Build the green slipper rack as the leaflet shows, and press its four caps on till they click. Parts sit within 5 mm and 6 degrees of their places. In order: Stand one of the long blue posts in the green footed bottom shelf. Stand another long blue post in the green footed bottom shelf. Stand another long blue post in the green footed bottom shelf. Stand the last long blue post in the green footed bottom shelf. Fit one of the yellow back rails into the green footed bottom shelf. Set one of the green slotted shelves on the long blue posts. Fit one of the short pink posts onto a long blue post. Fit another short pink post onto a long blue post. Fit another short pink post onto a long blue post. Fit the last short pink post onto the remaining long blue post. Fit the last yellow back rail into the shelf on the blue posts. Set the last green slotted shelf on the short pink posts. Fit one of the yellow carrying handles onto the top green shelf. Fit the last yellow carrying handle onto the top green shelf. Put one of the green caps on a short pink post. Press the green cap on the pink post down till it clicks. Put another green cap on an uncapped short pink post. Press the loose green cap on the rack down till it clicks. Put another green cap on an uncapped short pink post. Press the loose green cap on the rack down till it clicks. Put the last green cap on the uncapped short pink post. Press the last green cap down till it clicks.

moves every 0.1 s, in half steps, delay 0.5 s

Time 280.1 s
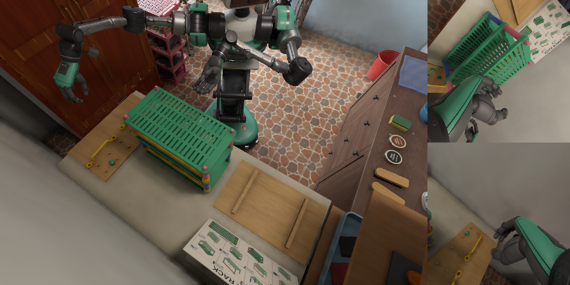C563 R377665382498600498456498410022t515528624i524565625m506565626r490540566l478539560e416649477 L493649382445470422510405529034t515478624i521429625m504429625r487428621l473426609e596669419

B512516479
B521526467
B528535456
B534542448
B538547440
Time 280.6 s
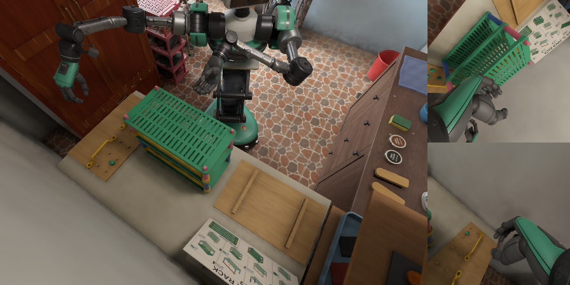C563 R377665382498600498456498410022t515528624i524565625m506565626r490540566l478539560e417649477 L493649382445470422510405529034t515478624i521429625m504429625r487428621l473426609e596669419

B541550435
B543552431
B544553431
B543552433
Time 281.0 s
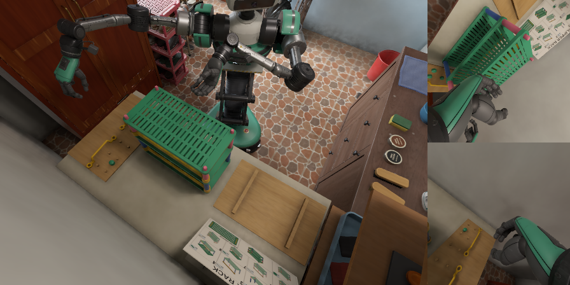C563 R375665388498600498448498414022t515528624i524565625m506565626r490540566l478539560e423649479 L491648379439470427512405528034t515478624i521429625m504429625r487428621l473426609e597669407

B540548438
B536543444
B530538451
B524530461
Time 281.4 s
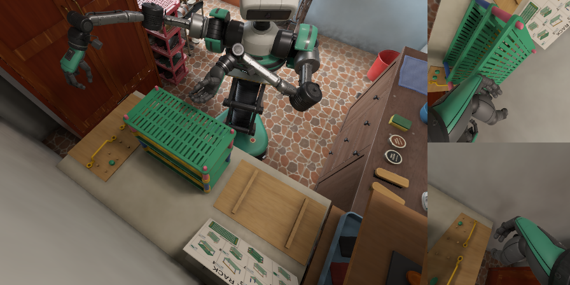C563 R376665401497600499434497425022t515528624i524565625m506565626r490540566l478539560e438649483 L488648371427470438517405526034t515478624i521429625m504429625r487428621l473426609e597669380

B517522472
B509512485
hold
hold
